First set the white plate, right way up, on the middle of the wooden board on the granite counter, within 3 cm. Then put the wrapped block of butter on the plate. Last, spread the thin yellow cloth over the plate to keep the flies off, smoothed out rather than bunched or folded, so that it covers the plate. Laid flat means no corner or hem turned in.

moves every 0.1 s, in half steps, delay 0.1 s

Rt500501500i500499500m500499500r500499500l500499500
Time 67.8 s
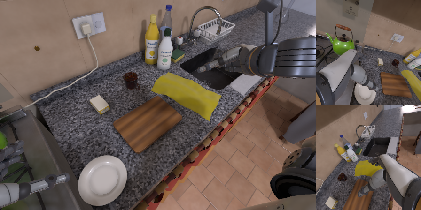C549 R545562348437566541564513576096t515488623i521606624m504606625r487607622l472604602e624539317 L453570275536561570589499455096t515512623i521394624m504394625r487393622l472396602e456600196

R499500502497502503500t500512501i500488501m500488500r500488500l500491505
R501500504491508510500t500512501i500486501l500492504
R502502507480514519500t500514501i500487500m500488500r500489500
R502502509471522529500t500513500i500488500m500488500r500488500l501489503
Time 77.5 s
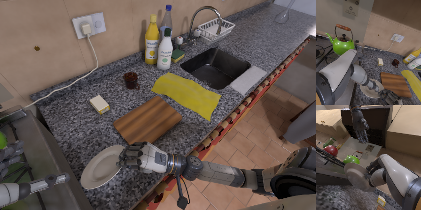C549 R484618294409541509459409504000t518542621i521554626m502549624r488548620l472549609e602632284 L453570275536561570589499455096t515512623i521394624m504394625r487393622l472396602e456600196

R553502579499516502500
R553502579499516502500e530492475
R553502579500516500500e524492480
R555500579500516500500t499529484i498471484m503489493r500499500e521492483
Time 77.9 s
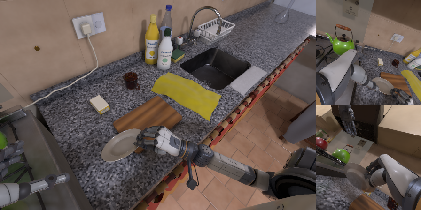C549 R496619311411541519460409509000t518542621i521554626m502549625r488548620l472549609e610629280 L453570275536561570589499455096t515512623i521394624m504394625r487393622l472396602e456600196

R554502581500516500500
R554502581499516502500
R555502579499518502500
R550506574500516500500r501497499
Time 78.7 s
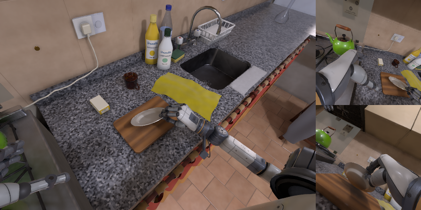C549 R516623342418545536459411518000t518541621i521554626m507550625r488548621l472549609e617626279 L453570275536561570589499455096t515512623i521394624m504394625r487393622l472396602e456600196

R501552504491502481500
R498552501491502481500
R498544501492500483500
R500538500494500486500t499533482i498474485r500499500
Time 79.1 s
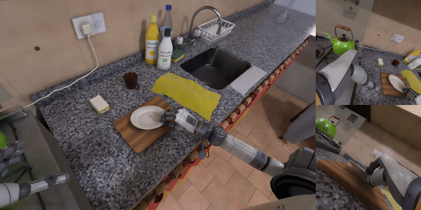C549 R517634343426558534448418524000t518538622i521552625m507550625r488548621l472549609e620622285 L453570275536561570589499455096t515512623i521394624m504394625r487393622l472396602e456600196

R500532500495500488500t499535480
R500524500496500493500t500537479i498477487m498489494
R498516501497500495500t499529486i498483491m498490495
R498510501t501511497i499494498m500497499r500498499
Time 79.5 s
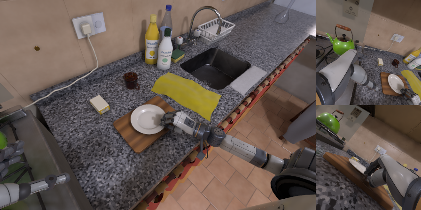C549 R517639343429563533443422526000t515535623i521550624m503551625r487551622l472549609e622621288 L453570275536561571589499455096t515512623i521394624m504394625r487393622l472396602e456600196

Rt503500500i500502500m504500500r500500499l500501500
R499504502t502498500i500503500m504502500r500502499l500504500
R498502501t502495500i500505500m502504500r500504500l500505500
R498500499t501488500i500517500m501512500r501516500l500519500
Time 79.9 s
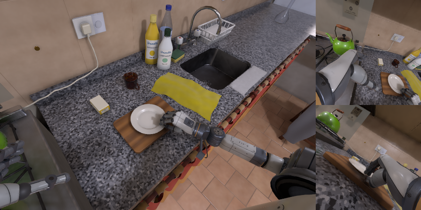C549 R517640343430564533442423526005t516534623i521553625m507554625r487553622l472552609e622620289 L453570275536561570589499455096t515512623i521394624m504394625r487393622l472396602e456600196

Rt500486501i500518500m500515500r500518500
R505498495t499485502i500510500m498511500r500511499l500511500
R517500490t499485502r500503500l501505500
R529498485t499485503i500498501r500499500
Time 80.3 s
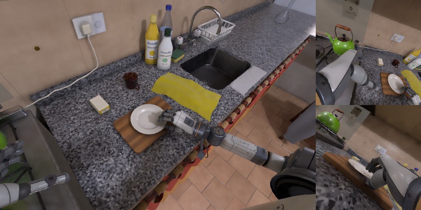C549 R518639343430564532442423527024t516529623i521569625m506568625r487569621l472568610e623619290 L453570275536561570589499455096t515512623i521394624m504394625r487393622l472396602e456600196

R536496483t499485502m499500500
R528492487t499486502
R519490491t499488502
Rt499493501
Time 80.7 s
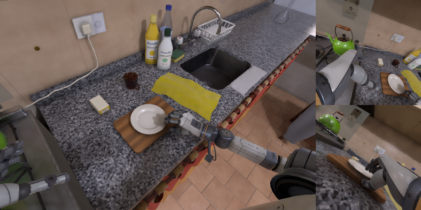C549 R524637340431564532442423527036t515517625i521567626m504568625r487568621l473570610e627617285 L453570275536561570589499455096t515512623i521394624m504394625r487393622l472396602e456600196

Rt500508500
Rt500512499
hold
R500498500
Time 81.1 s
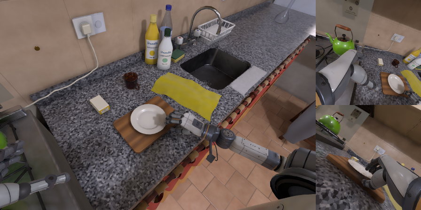C549 R524637339430564532442423527030t515523625i521567626m504568625r487568621l473570610e628616284 L453570275536561570589499455096t515512623i521394624m504394625r487393622l472396602e456600196

R502486499t500502500
R502472499
R498452499498502501500
R489434501493508504500t500494500i500506500m500506501r500506500l500506500
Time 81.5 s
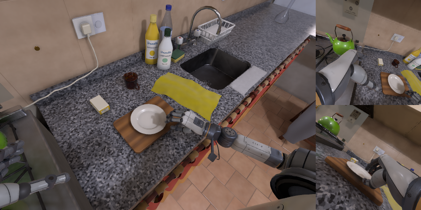C549 R525632339430564532442423527027t515526625i521567626m504568625r487568621l473570610e630614286 L453570275536561570589499455096t515512623i521394624m504394625r487393622l472396602e456600196

R459436505482518512500t500482500i500518500m500517501r500514501l500518500e492476568
R428450512474530518500t500475500i500526500m500524501r500522501l500521498e450516569
R412458519469540521500m500519499e407560551
R404464517465542522500m500510499r500512499l500508497
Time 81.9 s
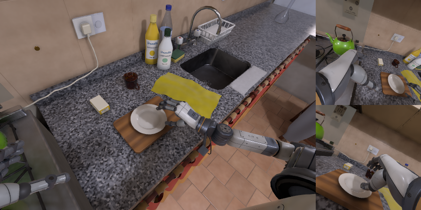C549 R514620341430562534455424547068t515506625i521589626m504588626r487586623l473589609e628610299 L453570275536561570589499455096t515512623i521394624m504394625r487393622l472396602e456600196

R397464513463542523500r500506499
R394464515463540523500
R394464515465540523500
R395462513465542523500e314514476
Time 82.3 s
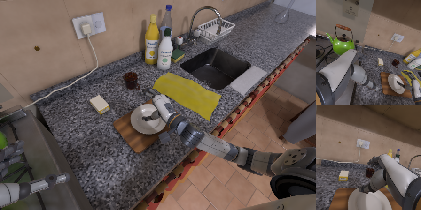C549 R492612345431561539487436576080t515500625i521594626m504594625r487595622l473595607e595628301 L453570275536561570589499455096t515512623i521394624m504394625r487393622l472396602e456600196

R395462513463542523500e328476501
R398462516463542523500e346448518
R398462516465542523500e355424521
R398462516465540523500e369404518
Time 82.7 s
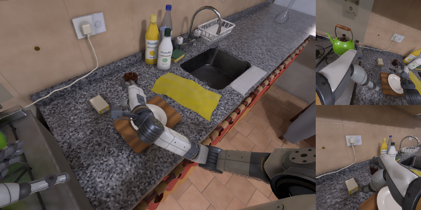C549 R470604349433560544523461589080t515500625i521594626m504594625r487595622l473595607e557625300 L453570275536561570589499455096t515512623i521394624m504394625r487393622l472396602e456600196

R409466521469534521500e393396519
R421472530475528516500e414392518
R442484544485518510500e446406523
R460494553493508504500e470424525
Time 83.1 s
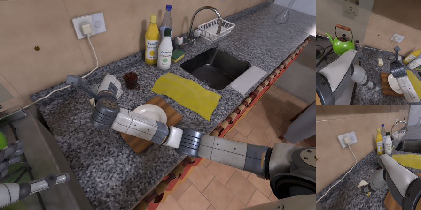C549 R451597355436561547548484586080t515500625i521594626m504594625r487595622l473595607e533603304 L453570275536561570589499455096t515512623i521394624m504394625r487393622l472396602e456600196

R477500548e484448521
R487500532498500501500e493470511
R493502517e498486506
R498502506
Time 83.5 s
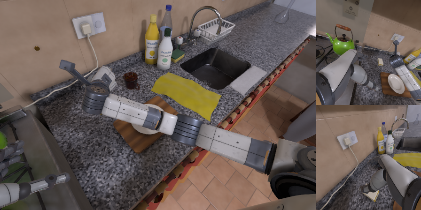C549 R446597363437561547551486585080t515500625i521594626m504594625r487595622l473595607e529590308 L453570275536561570589499455096t515512623i521394624m504394625r487393622l472396602e456600195

hold
hold
hold
R500508500e500508500 L500506500e500508500
R500520500e500520500 L500520500e500520500
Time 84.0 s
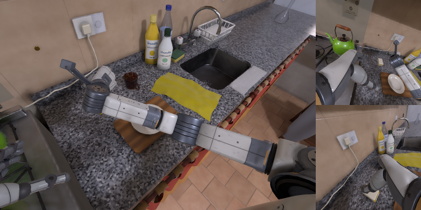C549 R446597363436561547550486585080t515500625i521594626m504594625r487595622l473595607e529590308 L453570275536561570589499455096t515512623i521394624m504394625r487393622l472396602e456600196

R500534500e500534500 L500534500e500534500
R500546500e502544501 L500546500e502546499
R499554502e502548499 L500554500e507554498
R500550500e501546498 L500550500e505548497
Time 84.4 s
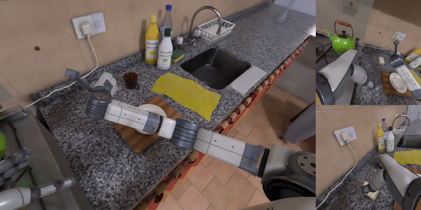C549 R446606363436561547550487585080t515500625i521594626m504594625r487595622l473595607e529597308 L453579275536561570589499455096t515512623i521394624m504394625r487393622l472396602e456607195

R500542500e500542500 L500542500e501540498
R500540500e500542500 L500540500e500540500
R500542500e500542500 L500540500e499542502
R500542500e500542500 L500542500e500542500
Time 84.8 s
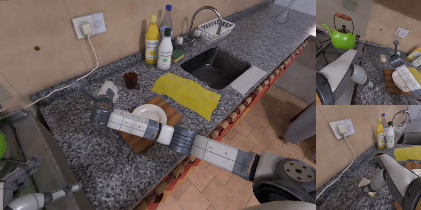C549 R446616364436561547550487585080t515500625i521594626m504594625r487595622l473595607e529606308 L453588275536561570589499455096t515512623i521394624m504394625r487393622l472396602e457617195

R500538500e499540502 L500540500e498540499
R500540500e499542502 L500542500e500542500
R500540500e500542500 L500538500e498540501
R500530500e499536502 L500528500e493530504
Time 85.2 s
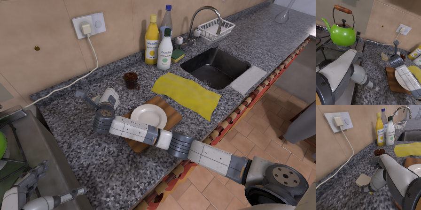C549 R446625364436561547550486585080t515500625i521594626m504594625r487595622l473595607e529615308 L453598275536561570589499455096t515512623i521394624m504394625r487393622l472396602e457626195

R500512500e498520499 L500514500
R500502500e500506500
hold
hold
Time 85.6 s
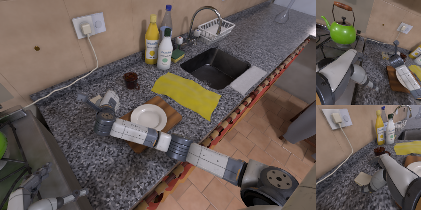C549 R446627363436561547550486585080t515500625i521594626m504594625r487595622l473595607e529620308 L453600275536561570589499455096t515512623i521394624m504394625r487393622l472396602e456630196

hold
R496512505
R491522512500498500500e498492501
R485536517e495484503
R484548521e493480496
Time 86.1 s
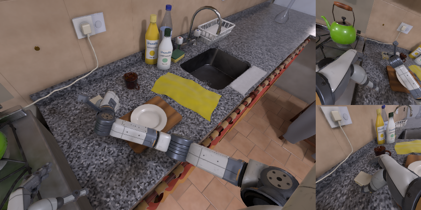C549 R445630365436561547550486586080t515500625i521594626m504594625r487595622l473595607e528619308 L453600275536561570589499455096t515512623i521394624m504394625r487393622l472396602e456630196

R489552516e493486494
R496546507e495498495
R499534504e500502494
R498522501e499498496
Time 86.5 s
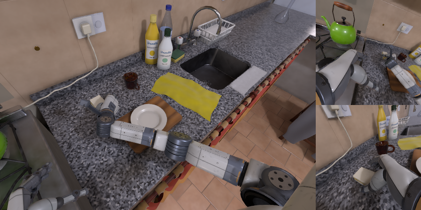C549 R443640368436561547550486586080t515500625i521594626m504594625r487595622l473595607e527617307 L453600275536561570589499455096t515512623i521394624m504394625r487393622l472396602e456630196

R500510500e500498500
hold
hold
Rt500505500i500496500m500494500r500494500l500495502
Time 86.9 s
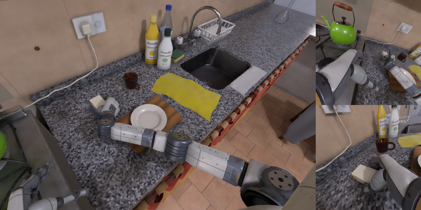C549 R443643368436561546549487586080t515500625i521594626m504594625r487595622l473595607e527616307 L453600275536561570589499455096t515512623i521394624m504394625r487393622l472396602e456630196

Rt500511500i500490500m500488500r500488500l500488502
Rt500511500i500490500m500488500r500488500l500488502
Rt500510500i500490500m500488500r500488500l500489500
Rt500510500i500490500m500495500r500495500l500497500
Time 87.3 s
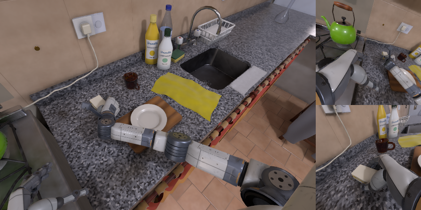C549 R443643368436561546549486586059t515510625i521584626m504582625r487583622l473582610e527616307 L453600275536561570589499455096t515512623i521394624m504394625r487393622l472396602e456630196

Rt500497500i500501500m500495500r500495500l499496500
Rt500503500i500499500m500499500l499498500
Rt501512499i500494499m500497499
Rt501521497i500489499m500496499l499500500
Rt501522497i500489499m500495499
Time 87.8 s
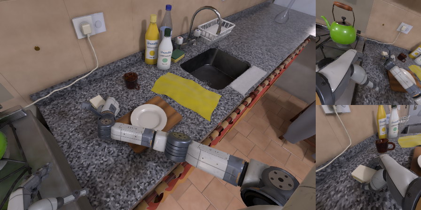C549 R443643368436561547549486586054t515511625i521582626m504578626r487576622l473579609e527616307 L453600275536561570589499455096t515512623i521394624m504394625r487393622l472396602e456630196

Rt501522496i500486498m500491498r500497500l499496500
R500492500502500501500r500496500
R501480496
R506462487t502522496r500497499e514494525
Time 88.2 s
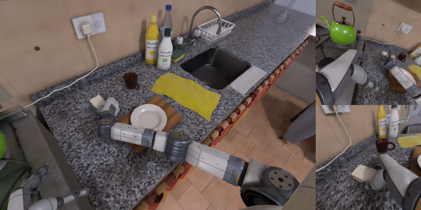C549 R443642368436561547549486586052t514513624i521581625m504578625r487574622l473576609e527616307 L453600275536561570589499455096t515512623i521394624m504394625r487393622l472396602e456630196

R510452478e520486534
R511460476e519486530
R510474478e515490523
R506488487e508494510
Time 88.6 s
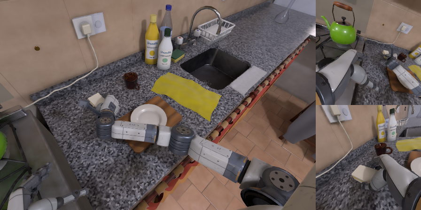C549 R445634364436561547549486586052t514512624i521581625m504577625r487573621l472575609e530615312 L453600275536561570589499455096t515512623i521394624m504394625r487393622l472396602e456630196

hold
hold
hold
R500498500t503523497
R500490500e501490502 L500490500e500492500
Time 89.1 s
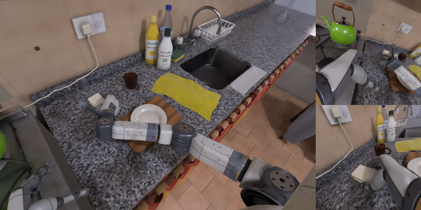C549 R445633362436561547549486586052t514512624i521581625m504577625r487573621l472575609e531614314 L453600275536561570589499455096t515512623i521394624m504394625r487393622l472396602e456630196

R500474500e501476502 L500476500e500476500
R502458501e501462502 L500460500e498462499
R502448501e501456502 L501450498e496450501
R500448500e501454502 L500450500e495450503
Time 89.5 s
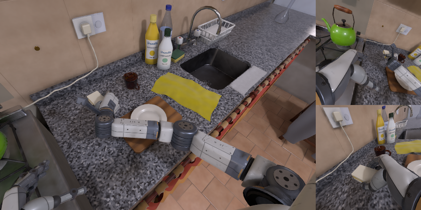C549 R445628362436561547549486586052t515512624i521581625m504577625r487573621l472575609e531609314 L453595275536561571589499455096t515512623i521394624m504394625r487393622l472396602e456625196

R500454500e500458500 L500456500e498456501
R500462500e500462500 L502462501e500462500
R501464498e500464500 L502464501e502464499
R501462498e502462501 L500462500e502462501
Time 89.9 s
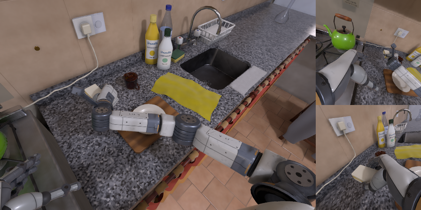C549 R445618363436561547549486586052t515512624i521581625m504577625r487573621l472575609e531600314 L453585275536561570589499455096t515512623i521394624m504394625r487393622l472396602e455615196

R500464500e502462501 L500462500e502464499
R500472500e502466501 L500474500e507474498
Le507488498
hold
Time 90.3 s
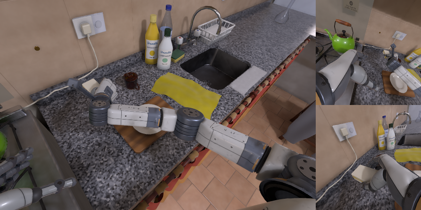C549 R445610362436561547549486586052t515512624i521581625m504577625r487573621l472575609e531592314 L453578275536561570589499455096t515512623i521394624m504394625r487393622l472396602e455608196

R500500500
hold
L501498498
R504498499
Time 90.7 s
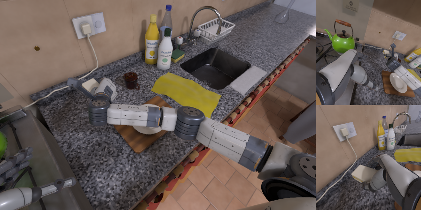C549 R445610362436561547549486586052t515512624i521581625m504577625r487573621l472575609e531591314 L453578275536561570589499455096t515512623i521394624m504394625r487393622l472396602e456608196

R516502496500498500500
R533506494500496500500
R558512491500494500500
R579516484500494500500
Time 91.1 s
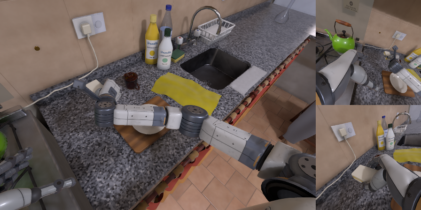C549 R450611361435561546547486587052t515512624i521581625m504577625r487573621l472575609e535594318 L453578275536561570589499455096t515512623i521394624m504394625r487393622l472396602e456608195

R592520482500492500500
R600522482500490500500
R605522481498490499500e605526539
R603522480498490499500e604516530
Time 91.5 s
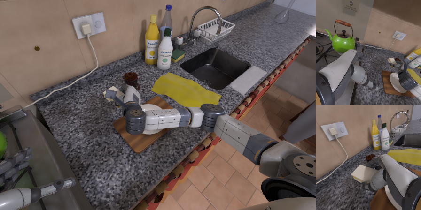C549 R470616357432561541542486590052t515512624i521581625m504577625r487573621l472575609e555602328 L453578275537561570589499455096t515512623i521394624m504394625r487393622l472396602e456608195

R603524478500490500500e608512523
R601524480500492500500e608510513
R592528484500492500500e598502504
R579536484500494500500e587500499
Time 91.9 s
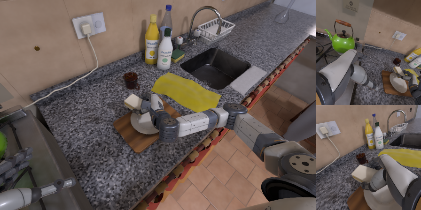C549 R492621352429561537536486592052t515512624i521581625m504577625r487573621l472575609e578605333 L453578275536561570589499455096t515512623i521394624m504394625r487393622l472396602e456608195

R558546487e564504495
R538552492
R522548496
R511538499
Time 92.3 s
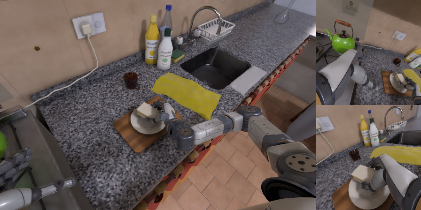C549 R504631350429561535534486593052t515512624i521581625m504577625r487573621l472575609e592606332 L453578275536561570589499455096t515512623i521394624m504394625r487393622l472396602e456608195

R504526499
R500514500500498500500t502518498i499490499m500494499r500499500
R500508500t501506500i500497500m500498500
Rt500499500i500501500m500501500r500501500l498501500
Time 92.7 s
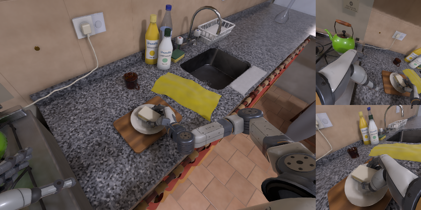C549 R504635350428561535533486593052t515512624i521581625m504577625r487573621l475575609e594608330 L453578275536561570589499455096t515512623i521394624m504394625r487393622l472396602e456608195

Rt500497500i500503500m500503500r500503500l497504500
Rt500496500i500505500m500505500r500506500l497506500
Rt501494500i500506500m500509500r500513500l497514500
Rt500496500i500503500l497514500
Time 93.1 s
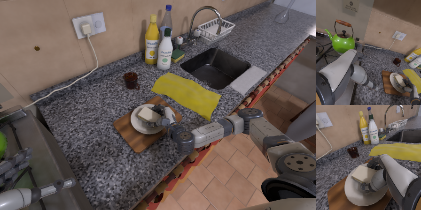C549 R504636349429561534533486593061t515508625i521585625m504582625r487578621l475578609e594608330 L453578275536561570589499455096t515512623i521394624m504394625r487393622l472396602e456608195

Rt500499500l497511499
Rl496505499
Rt500501500l495505498
hold
Rl494504498
Rl494505498
R502502501t500498500i500502500m500502500r500502500
R502492501l494505498
